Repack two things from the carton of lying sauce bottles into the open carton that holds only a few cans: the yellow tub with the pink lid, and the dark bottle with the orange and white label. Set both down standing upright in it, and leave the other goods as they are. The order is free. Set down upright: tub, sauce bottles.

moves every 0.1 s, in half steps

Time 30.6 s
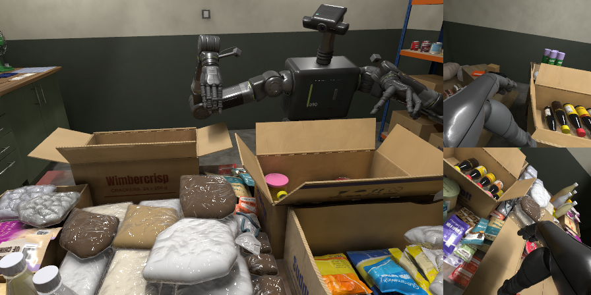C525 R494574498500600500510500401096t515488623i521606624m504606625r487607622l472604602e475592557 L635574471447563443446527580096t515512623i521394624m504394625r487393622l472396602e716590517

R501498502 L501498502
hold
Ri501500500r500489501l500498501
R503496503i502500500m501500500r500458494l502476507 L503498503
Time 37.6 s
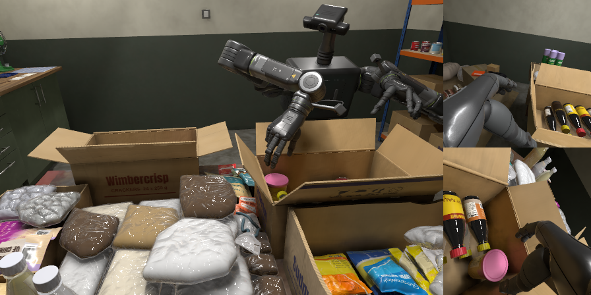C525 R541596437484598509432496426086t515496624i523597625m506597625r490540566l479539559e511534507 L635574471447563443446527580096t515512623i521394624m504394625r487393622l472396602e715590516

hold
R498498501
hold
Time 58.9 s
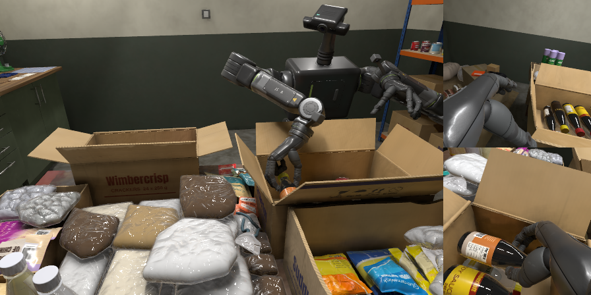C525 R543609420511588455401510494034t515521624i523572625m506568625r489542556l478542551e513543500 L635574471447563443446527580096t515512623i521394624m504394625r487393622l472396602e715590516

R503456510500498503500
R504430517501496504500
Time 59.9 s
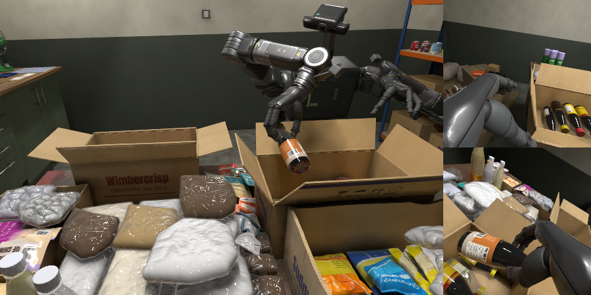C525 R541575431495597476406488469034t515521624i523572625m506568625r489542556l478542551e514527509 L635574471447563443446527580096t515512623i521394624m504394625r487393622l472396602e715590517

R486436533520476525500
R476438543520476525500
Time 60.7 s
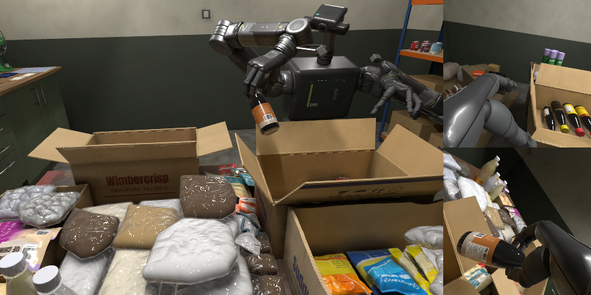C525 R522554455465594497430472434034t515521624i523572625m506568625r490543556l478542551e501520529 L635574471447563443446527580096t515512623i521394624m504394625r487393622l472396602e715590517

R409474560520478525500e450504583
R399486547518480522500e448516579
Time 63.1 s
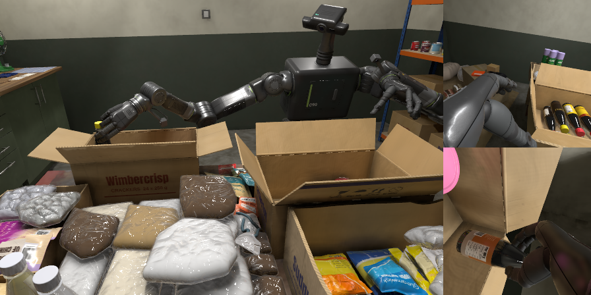C525 R398592470414550498501497400033t516522624i524572625m506568625r490543556l478542551e479602551 L635574471447563443446527580096t515512623i521394624m504394625r487393622l472396602e716591517

R494592502503498503500
R497574503503498503500
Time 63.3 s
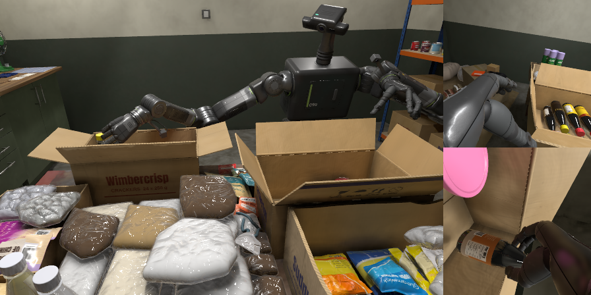C525 R397602471413549498501498400033t516522624i524572625m506568625r490543556l478542551e481607552 L635574471447563443446527580096t515512623i521394624m504394625r487393622l472396602e716591517

R500560503t501531490
R503542503
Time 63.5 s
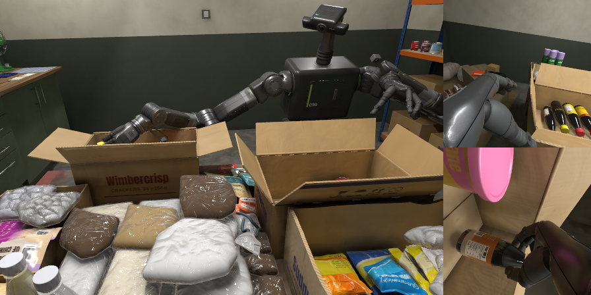C525 R397608471413549498502499400033t516522624i524572625m506568625r490543556l478542551e482610553 L635574471447563443446527580096t515512623i521394624m504394625r487393622l472396602e716590517

R504536502
R503532500
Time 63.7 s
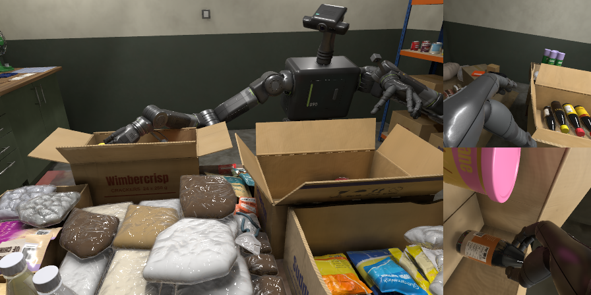C525 R397610471412548497502498400033t515522624i524572625m506568625r490543556l478542551e483611553 L635574472447563443446527580096t515512623i521394624m504394625r487393622l472396602e716590517

R502526499
hold
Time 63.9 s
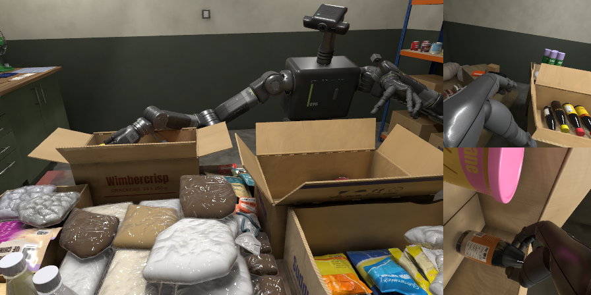C525 R397611471412548497502497400033t515522624i524572625m506568625r490543556l478542551e483611553 L636574472447563443446527580096t515512623i521394624m504394625r487393622l472396602e715591517

hold
hold
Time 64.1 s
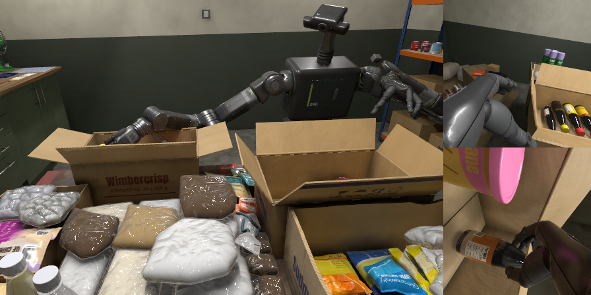C525 R397611471412548497502497400033t515522624i524572625m506568625r490543556l478542551e483611553 L636574472447563443446527580096t515512623i521394624m504394625r487393622l472396602e715591517

Re491490518
Re481474531
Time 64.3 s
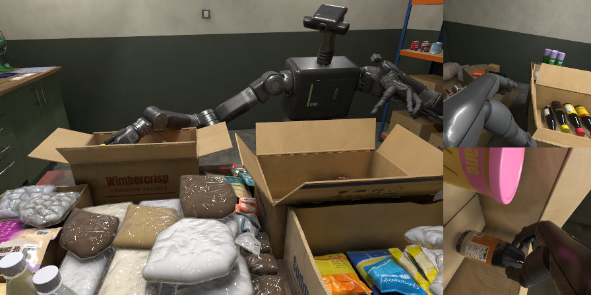C525 R397611471412548497502498400033t515522624i524572625m506568625r490543556l478542551e482610554 L636574472447563443446527580096t515512623i521394624m504394625r487393622l472396602e716591517

Re475462536
R497510503502500499500e476456533
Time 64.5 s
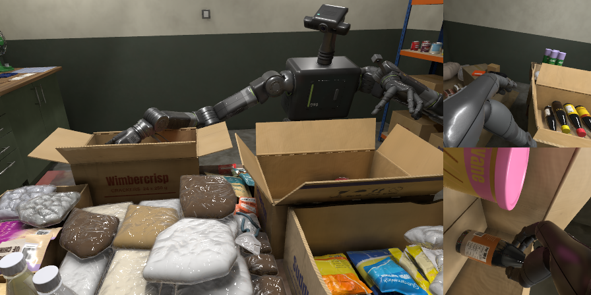C525 R398613470412548498502498400033t515522624i524572625m506568625r490543556l478542551e480607557 L636574471447563443446527580096t515512623i521394624m504394625r487393622l472396602e716591517

R495504504e476452530
R498500504e478448526
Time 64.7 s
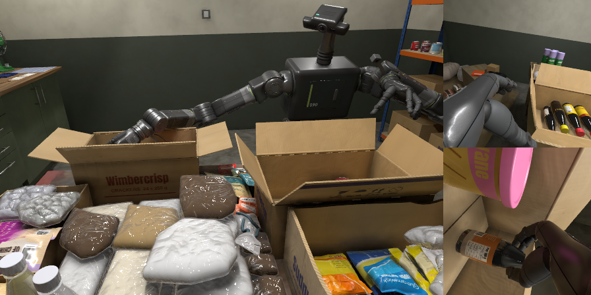C525 R397614470412548498502499400034t514522624i524573625m506568625r490543556l478542551e478602560 L635574471447563443447527580096t515512623i521394624m504394625r487393622l472396602e715591516

R504500502e481452518 L505498503
Re484452516 L507498502
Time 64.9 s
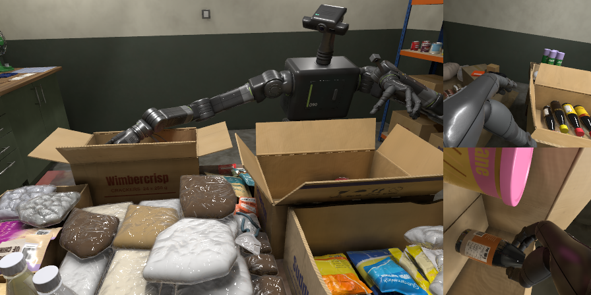C525 R397614471413548498502499400033t514522624i523572625m506568625r490543556l478542551e476597563 L635574471447563443447527580096t515512623i521394624m504394625r487393622l472396602e715590517

R503500503e486454514
Re488456510
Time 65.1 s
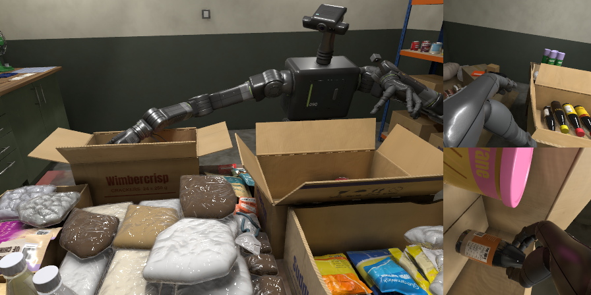C525 R397614471412548497502499400033t514522624i523572625m506568625r490543556l478542551e474593564 L635574471447563443446527580096t515512623i521394624m504394625r487393622l472396602e716590517

Re490464503
hold
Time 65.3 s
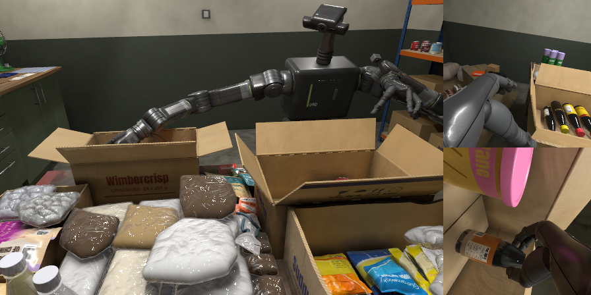C525 R397614471413548497502499400033t514522624i523572625m506568625r490543556l478542551e473589565 L635574471447563443446527580096t515512623i521394624m504394625r487393622l472396602e716590517

hold
hold
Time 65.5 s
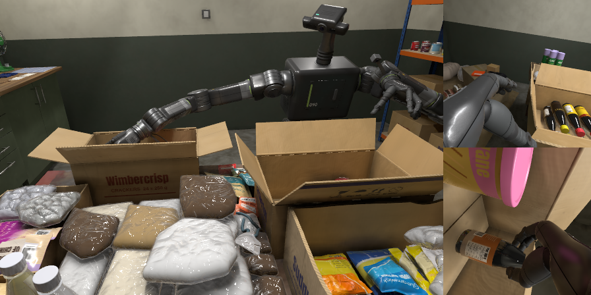C525 R397614471413548497502499400033t514522624i523572625m506568625r490543556l478542551e473588565 L635574471447563443446527580096t515512623i521394624m504394625r487393622l472396602e716591517

Rt502519496i499490498m500491497
Rt500503500i500498500m500498500
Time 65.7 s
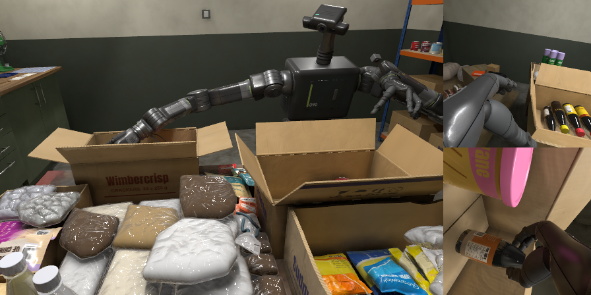C525 R397614471413549497502499400034t514521624i523572625m506568626r490543556l478542551e473588565 L635574471447563443446527580096t515512623i521394624m504394625r487393622l472396602e716591517

Rt500499500i500501500m500501500
Rt500499500i500502500m500502500
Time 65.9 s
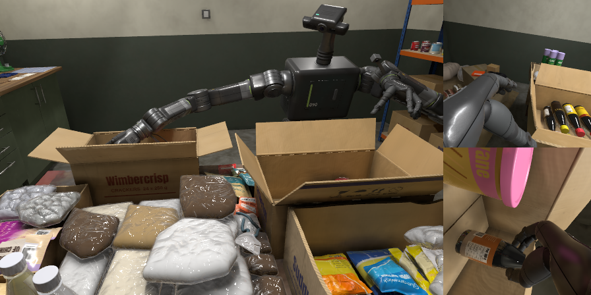C525 R397614470413549497502499400037t513519625i523573625m505569626r490543556l478542551e473588565 L635574471447563443446527580096t515512623i521394624m504394625r487393622l472396602e716591517

Ri500502500m500502500
Rt500499500i500503500m500502500
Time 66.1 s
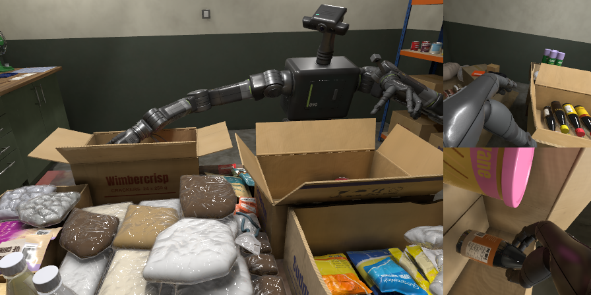C525 R397614471413549498502499400039t513519624i523574625m505570626r490543556l478542551e473588565 L635574471447563443446527580096t515512623i521394624m504394625r487393622l472396602e716591517

Rt501494499i500508500m500509499r500498502l500499502
Rt502492499i500509500m500510499r500498504l501498503
